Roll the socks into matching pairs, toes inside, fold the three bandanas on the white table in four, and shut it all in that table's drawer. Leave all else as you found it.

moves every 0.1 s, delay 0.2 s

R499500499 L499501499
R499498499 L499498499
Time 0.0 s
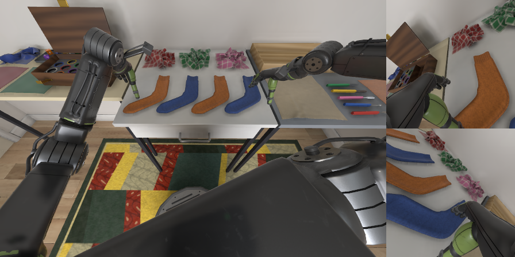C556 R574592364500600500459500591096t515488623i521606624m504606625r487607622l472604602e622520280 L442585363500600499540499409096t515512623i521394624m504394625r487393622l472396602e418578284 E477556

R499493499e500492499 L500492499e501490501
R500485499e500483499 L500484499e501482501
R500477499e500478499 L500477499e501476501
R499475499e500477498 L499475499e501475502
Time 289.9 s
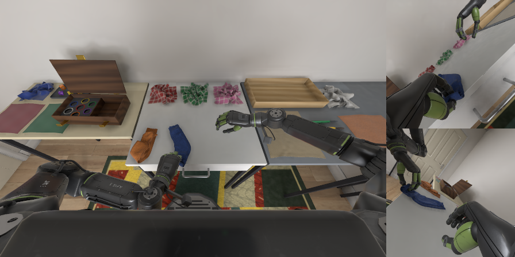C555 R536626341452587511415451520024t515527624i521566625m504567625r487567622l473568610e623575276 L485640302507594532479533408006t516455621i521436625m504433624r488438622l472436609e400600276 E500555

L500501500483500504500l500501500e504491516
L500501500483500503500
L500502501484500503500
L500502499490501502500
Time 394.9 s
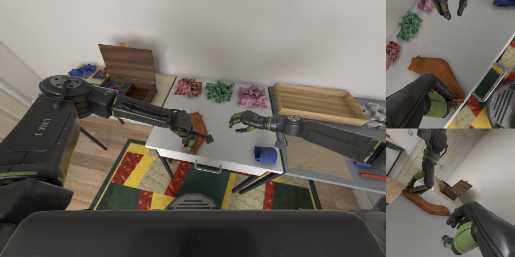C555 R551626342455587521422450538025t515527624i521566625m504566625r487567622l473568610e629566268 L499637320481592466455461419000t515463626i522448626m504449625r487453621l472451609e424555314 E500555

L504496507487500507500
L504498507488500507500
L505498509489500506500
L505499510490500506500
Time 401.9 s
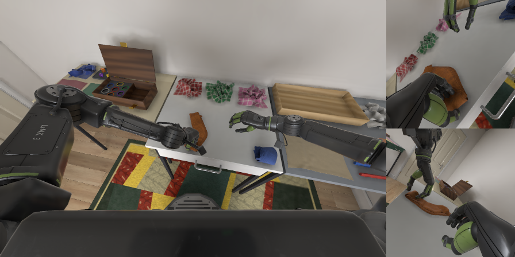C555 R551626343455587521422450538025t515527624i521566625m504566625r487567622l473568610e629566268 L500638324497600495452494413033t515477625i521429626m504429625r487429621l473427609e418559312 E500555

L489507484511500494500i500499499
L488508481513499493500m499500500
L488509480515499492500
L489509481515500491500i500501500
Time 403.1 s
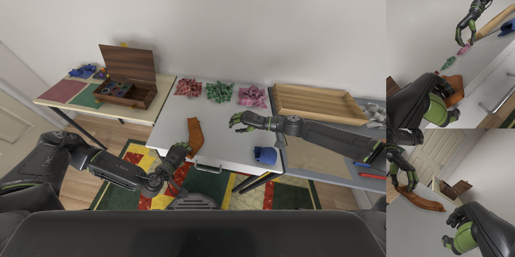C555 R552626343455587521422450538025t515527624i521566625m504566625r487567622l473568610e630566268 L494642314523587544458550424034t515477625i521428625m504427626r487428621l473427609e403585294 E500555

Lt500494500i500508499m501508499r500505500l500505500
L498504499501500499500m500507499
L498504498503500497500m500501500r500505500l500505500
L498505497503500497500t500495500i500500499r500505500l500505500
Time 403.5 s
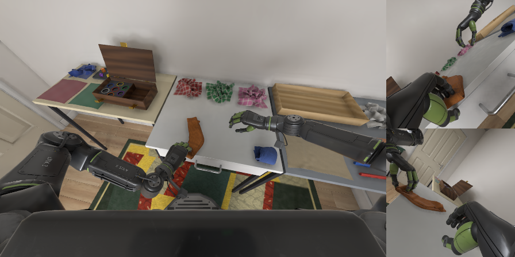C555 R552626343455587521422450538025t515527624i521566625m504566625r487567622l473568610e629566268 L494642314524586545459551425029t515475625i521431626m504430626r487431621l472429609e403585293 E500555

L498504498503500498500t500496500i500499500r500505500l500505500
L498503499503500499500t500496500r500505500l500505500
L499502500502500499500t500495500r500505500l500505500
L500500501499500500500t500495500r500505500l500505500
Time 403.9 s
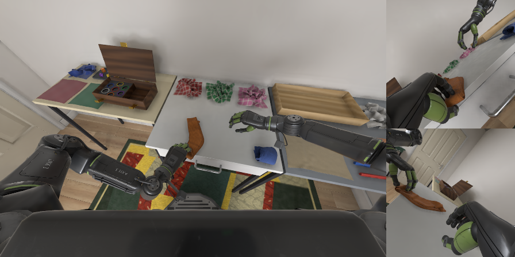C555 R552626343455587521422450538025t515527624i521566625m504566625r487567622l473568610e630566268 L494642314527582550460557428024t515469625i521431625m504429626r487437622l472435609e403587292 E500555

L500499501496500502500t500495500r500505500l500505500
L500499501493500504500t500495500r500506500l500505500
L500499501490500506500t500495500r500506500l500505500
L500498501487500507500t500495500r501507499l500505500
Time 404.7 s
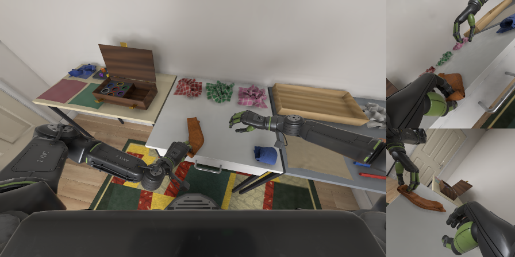C555 R552626343455587521422450538025t515527624i521566625m504566625r487567622l473568610e630566268 L494640315517594531455535418013t515458625i521431626m504429626r488448622l472448609e404581297 E500555

L500500501485500508500t500492497i500508499m500505499r500488500l500488500
L501500501485500508500t501486495i500511498m500507499
L500500500486500508500t501483493i499512498m500508499e512477514
L499502499491500505500i499511497r500498500l500497500
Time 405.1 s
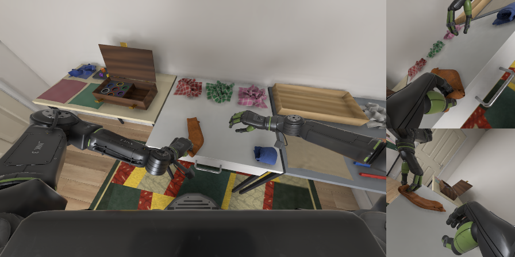C555 R552626343455587521422450538025t515527624i521566625m504566625r487567622l473568610e629566268 L495639315506599510452511413006t515453624i521433625m504431625r487445622l472444610e407572303 E500555

Lt502484493m500506499
Li500511497l500501500
Lt502483493
Lr500501500
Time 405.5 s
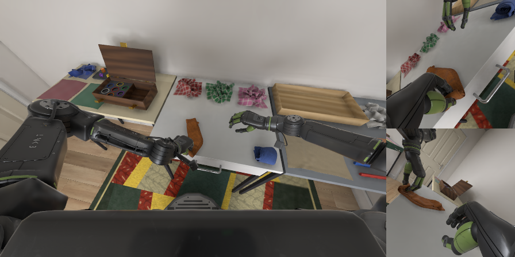C555 R551626343455587521422450538025t515527624i521566625m504566625r487567622l473568610e629566268 L495639315500600500452500413003t515452624i521435625m504435625r487440622l472438609e410566306 E500555

L499503499498500501500
L500501501494499503500
L501499502490499506500
L501497503487499508500
L502495503486499508500i499511497
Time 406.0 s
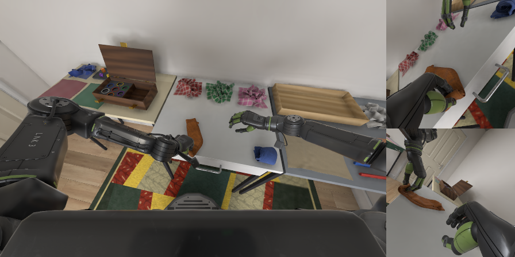C555 R552626343455587521422450538025t515527624i521566625m504566625r487567622l473568610e629566268 L495638315497600494452493412003t515452624i521435625m504435625r487441622l472439609e411565307 E500555

L502494504485499507500e517477510
L502493505485499507500e517479509
L503493505486499508500e515487507
L503494505486500508500e516492506
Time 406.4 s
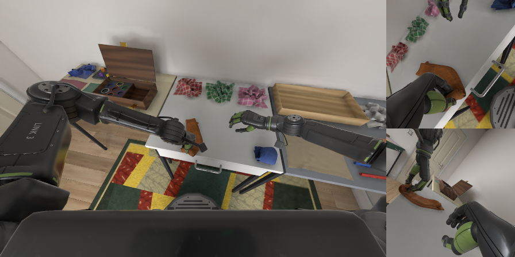C555 R552625342455587521422450538025t515527624i521566625m504566625r487567622l473568610e629566268 L495635316486595473455470416002t515453624i521435625m504435625r487441622l472439609e417556311 E500555

L503496507486500507500e518494506
L503497508486499507500e520497506
L504497508486499507500e522499506
L504499508487499507500
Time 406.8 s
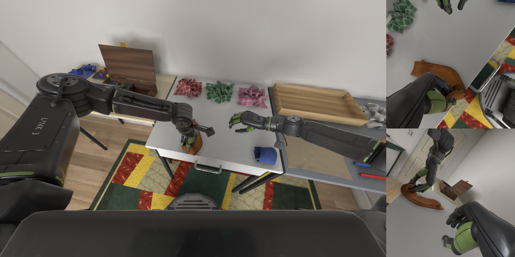C555 R551626342455587521422450538025t515527624i521566625m504566625r487567622l473568610e629566268 L496633318476585454461448424002t515453624i521435625m504435625r487441622l472439609e424553314 E500555

L504501508489499506500
L504502508490499505500
L504504507491500504500
L503504507492500504500
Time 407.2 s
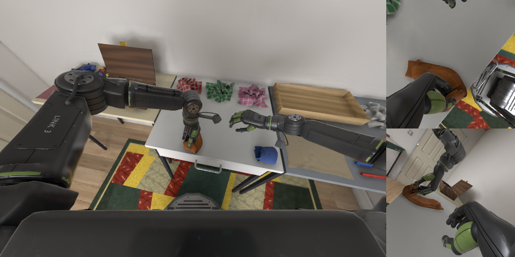C555 R551625342455587521422450538025t515527624i521566625m504566625r487567622l473568610e629566267 L498631322469572439468431435002t515453624i521435625m504435625r487441622l472439609e433553316 E500555

L503504506494499503500
L502503505496499502500
L501503503497499502500
L500503502
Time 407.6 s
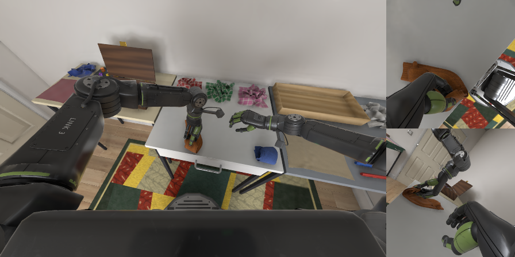C555 R551625342455587521422450538025t515527624i521566625m504566625r487567622l473568610e629566267 L500632324466563430472423443002t515453624i521435625m504435625r487441622l472439609e440557317 E500555

hold
L499501500500500500500
hold
hold
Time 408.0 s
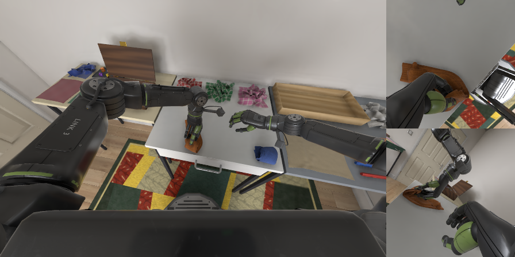C555 R551625342455587521422450538025t515527624i521566625m504566625r487567622l473568610e629566267 L500632325466561429473421445002t515453624i521435625m504435625r487441622l472439609e443558317 E500555

hold
L501505502506500497500t501486495i500509498m500503499r500499500l500499500
L502508504513500494500t500502499i500503499m500499500r500494500l500495500
L501506504516500492500t500519500i500496500m500495500r500491500l500491500
L501503502517500492500t500523500i500494500m500494500r501491500l500491500
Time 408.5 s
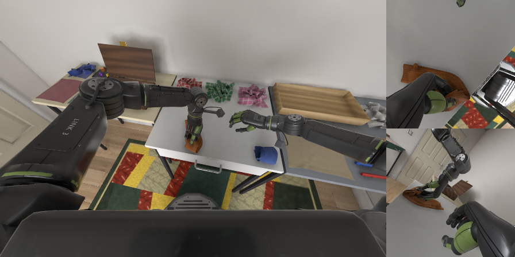C555 R551625342455587521422450538025t515527624i521566625m504566625r487567622l473568610e629566267 L501634326467566433471425440003t515453624i521435626m504435625r487441622l472438609e442558317 E500555

L500501501517500492500t500524499i500492500m500493500r500492500l500492500e482489498
L500500501517500492500t500513499i500496500r500495500
L500500502517500491500t500504500m501496500
L500502501516500491500m501500500
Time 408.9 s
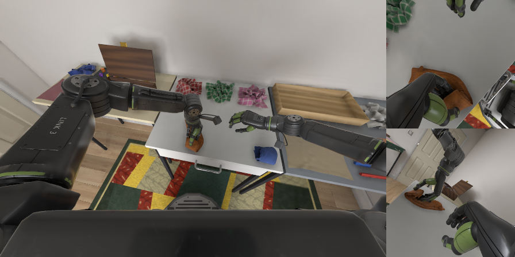C555 R551626342455587521422450538025t515527624i521566625m504566625r487567622l473568610e629567268 L502637329476584452463446424032t515476624i521429625m504429625r488430622l472428609e434556316 E500555

L501501501516500492500m500501500e488496498
L500501500516500492500
L500501500516500492500
L499501500515500492500
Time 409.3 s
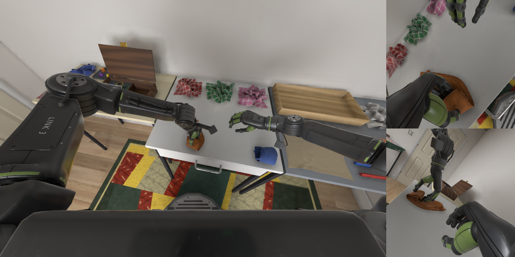C555 R551625342455587521422450538025t515527624i521566625m504566625r487567622l473568610e630565268 L503636330487596474458471414035t515478624i521428625m504428625r487428622l472426609e428553315 E500555

L498502499515500493500
L498500498515500493500
L499499497515500493500
L498499497514500493500
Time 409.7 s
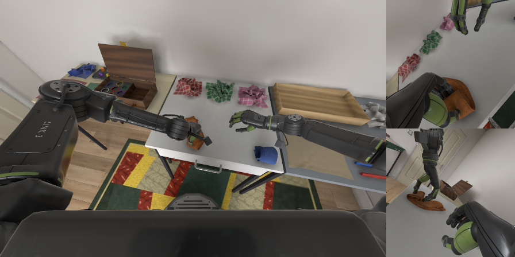C555 R551625342455587521422450538025t515527624i521566625m504566625r487567622l473568610e630566268 L503636331498600497456496410034t515478624i521428625m504428625r487428622l472426609e422557313 E500555

L498500498508500496500
L499501499503500499500
Le502496501
hold
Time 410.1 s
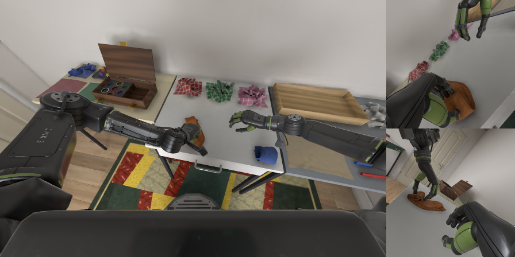C555 R552625342455587521422450538025t515527624i521566625m504566625r487567622l473568610e630566268 L503635331506599512457514411034t515478624i521428625m504428625r487428622l472426609e418564311 E500555

hold
hold
hold
hold
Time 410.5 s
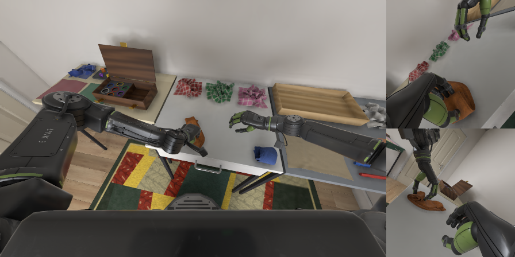C555 R551626342455587521422450538025t515527624i521566625m504566625r487567622l473568610e629566268 L503636331506599512457514411034t515478624i521428625m504428625r487428622l472426609e418564311 E500555

L500497498500500499500t500505500i500495500m500495500r500495500l500495500
L500494497
L498492495499500500500
L497491494498500501500i500499500
L495491492497500501500
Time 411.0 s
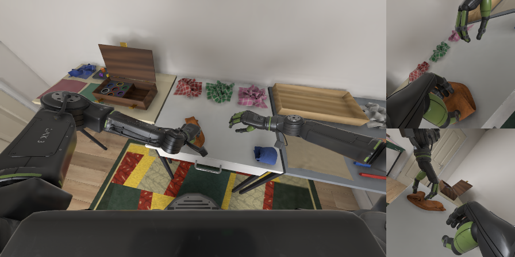C555 R551626342455587521422450538025t515527624i521566625m504566625r487567622l473568610e629566268 L504635331506599512457514411041t515481624i521425625m504425625r487424622l472423609e418563311 E500555

L495493490496500502500
L494497490495500503500
L495500491495500503500
L496501494
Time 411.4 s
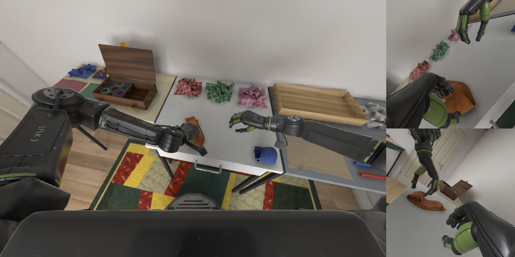C555 R552626342455587521422450538025t515527624i521566625m504566625r487567622l473568610e629566268 L502631328504600508457509410044t515483624i521424625m504423625r487423622l472422609e416560311 E500555

L498501497499500500500
L499501499
hold
L500501499
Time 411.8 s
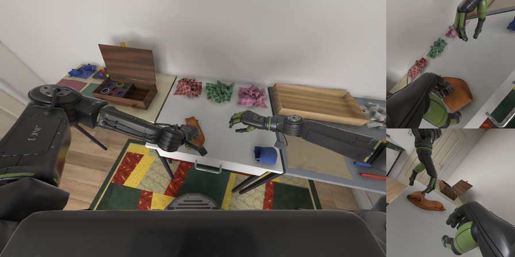C555 R552626342455587521422450538025t515527624i521566625m504566625r487567622l473568610e629566268 L501631325502600503456504410044t515483624i521424625m504423625r487423622l472422609e416559311 E500555

L502504498499498501500e507499503
L503508496498495501500e512502504
L502511496498494501500e511506503
L500512496498494501500e508507502
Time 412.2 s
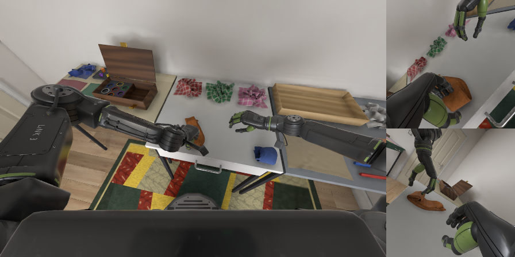C555 R552626342455587521422450538025t515527624i521566625m504566625r487567622l473568610e630566268 L501632325501600502458502409044t515483624i521424625m504423625r487423622l472422609e417559311 E500555

L499511497499495501500
L498510498500496500500
L498509499501497499500
L499507499
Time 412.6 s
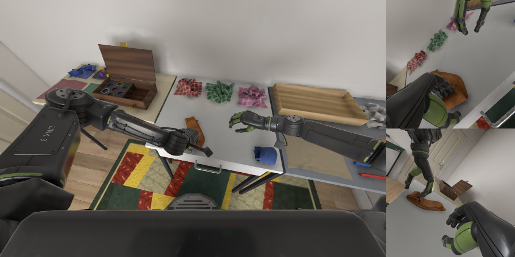C555 R551626342455587521422450538025t515527624i521566625m504566625r487567622l473568610e629566268 L502636323500600500466500406044t515483624i521424625m504423625r487423622l472422609e421562312 E500555

L499505499501500500500
Lm500500501
hold
hold
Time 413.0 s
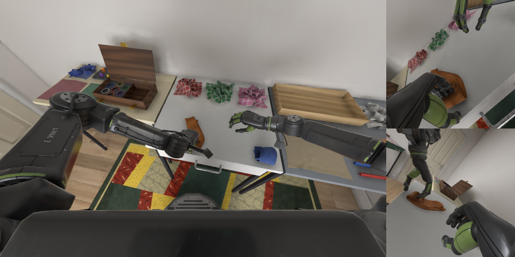C555 R551626343455587521422450538025t515527624i521566625m504566625r487567622l473568610e629566268 L502638324501600502467502405044t515483624i521424625m504424625r487423622l472422609e421565312 E500555

L497505495503500499500i500499500
L495506491507500498500
L494507488510500497500
L494508487513499495500e498517495
L494509487515500495500
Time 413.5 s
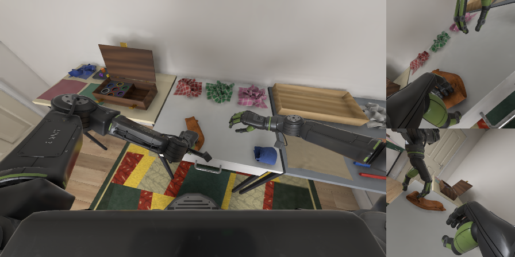C555 R551626343455587521422450538025t515527624i521566625m504566625r487567622l473568610e629566268 L501639323502600508467508406045t515483624i521423625m504423625r487423622l472422609e420567311 E500555

L495509488515500495500
L497507491509500497500m500502500
Li500502500
Lm500503500
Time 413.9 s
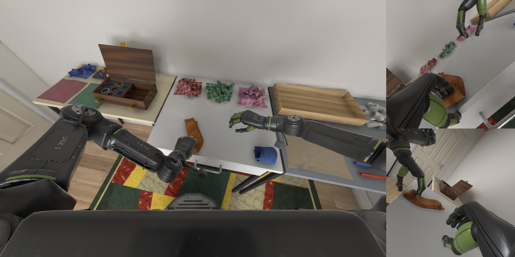C555 R551626343455587521422450538025t515527624i521566625m504566625r487567622l473568610e629566268 L500640319510595529469531410046t515483624i521422625m504422626r487423622l472422609e420575308 E500555

L499504498499500500500m500504500
hold
Lt500499500i500502500r500502500
L498505496503500499500t500495500i500505500m500507499r500505500l500504500
L497506494508501497500m500506499r500505500
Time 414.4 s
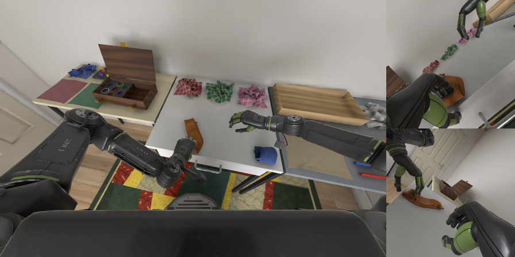C555 R552626343455587521422450538025t515527624i521566625m504566625r487567622l473568610e629566268 L500640318511594532470534411045t515483624i521423625m504422626r487423622l472422609e420577308 E500555

L496507492511501496500t500495500i500505500m500503500r500506500l500504500e494522487
L496507492511500496500t500496500i500505500m500499500r500506500l500505500e491527482
L496506492510500496500t500496500i500505500m500499500r500506500e492523483
L496505493509500497500t500496500i500506500r500506500l501505500e494518486
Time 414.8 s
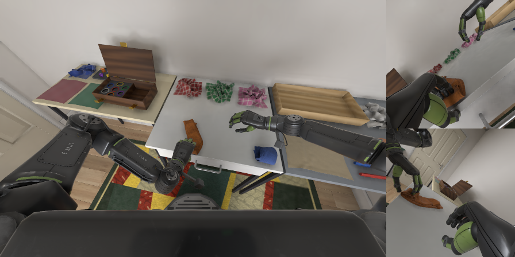C555 R551626343455587521422450538025t515527624i521566625m504566625r487567622l473568610e629566268 L499641317514590542471544415038t515478624i521426626m504425625r487428622l472425609e419582305 E500555

L497504494508500497500t500496500i500507500r500506499l501505500e495515488
L497503494507500498500t500496500i500507499r500507499l500505500e496513489
L498503495505500498500t500496500i500508499r500507499l500505500e496510490
L498502496504500499500t500496500i500508499l500506500e495507492
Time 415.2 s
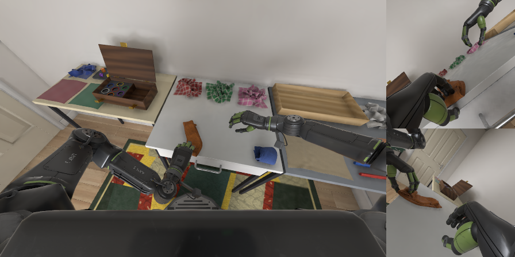C555 R551626343455587521422450538025t515527624i521566625m504566625r487567622l473568610e629566268 L499641315519582554474557422032t515474625i521429626m504424625r487434622l473431609e417591299 E500555

L498501498500500500500t500496500r501505500l500506500e495502496
L498500499495500502500t499496500i500506500r501505500l500505500
L499499500490500504500t499496500i500502500
L500499501486500505500t500496500
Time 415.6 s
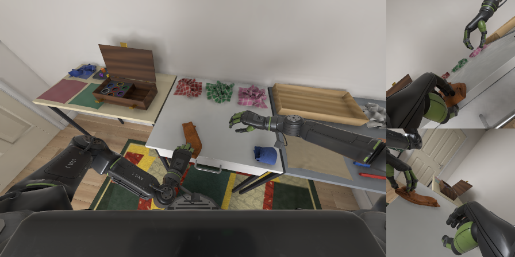C555 R552626343455587521422450538025t515527624i521566625m504566625r487567622l473568610e629566268 L498641314520579558475562425025t516469625i521434626m504424625r487440622l472438610e415594295 E500555

L500499501484500505500i499503499r500499500l500499500
L499499500484501505500t501494498i499508498m500502500r500495499l500494500
L499499500484501506500t501488495i499512497m500505499r500496499l500495500e500482511
L500499501484500506500t501484494i500514496m500506499
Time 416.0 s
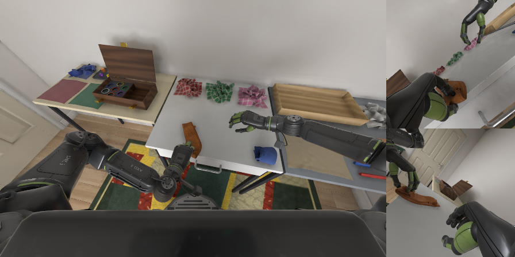C555 R552626343455587521422450538025t515527624i521566625m504566625r487567622l473568610e629566268 L499640314515589543472546416021t515465625i521435626m504424625r488442622l472441609e414590297 E500555

L500500501483500506500
L499500500483500506500
L499500500484501506500i499511497
L500501500484501506500r500501500l500501500e505482511
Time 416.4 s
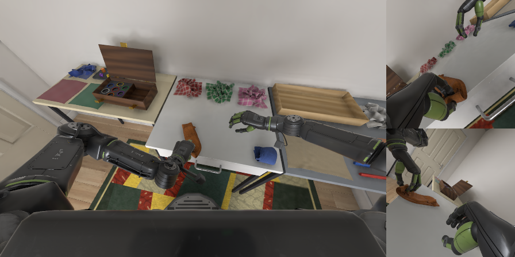C555 R552626343455587521422450538025t515527624i521566625m504566625r487567622l473568610e629566268 L499639315508597522469523408010t515458622i521438625m504429624r488438621l472436610e414584301 E500555

L500501500487500504500
Li499511497m500501500
Lt502489496
Lm500501500
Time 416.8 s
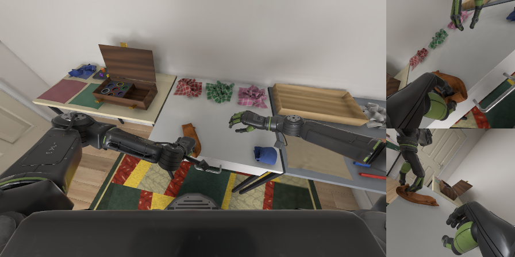C555 R551626343455587521422450538025t515527624i521566625m504566625r487567622l473568610e629566268 L498638314501600501468501405009t515459623i521439625m504430624r488439621l472437610e415578305 E500555

Ll500501500
Li500511497m500501500r500501501
hold
Lt502488495r500501500
Li499511496m500501500
L499502499495499502500t501487495
L500499501490498504500
